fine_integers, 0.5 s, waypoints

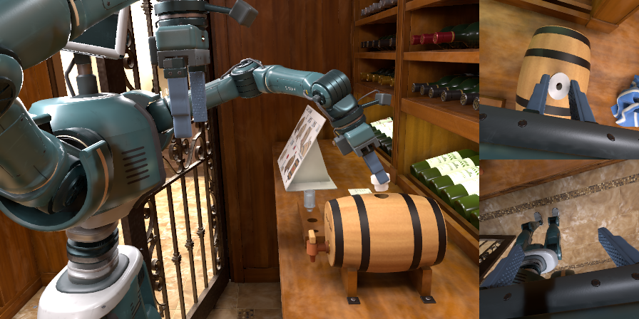R 286 -238 420, 0 0 -100, 0 -100 0, 110. L 614 31 243, 48 0 -88, 1 -100 1, 29. Base. Camera 398 -764 502, -9 96 -26, 100 8 -6
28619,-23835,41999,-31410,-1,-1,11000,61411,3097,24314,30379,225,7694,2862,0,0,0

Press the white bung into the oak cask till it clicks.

28629,-23832,41999,-31412,-2,0,11000,61355,3144,22351,30373,219,7710,24,-3,0,0
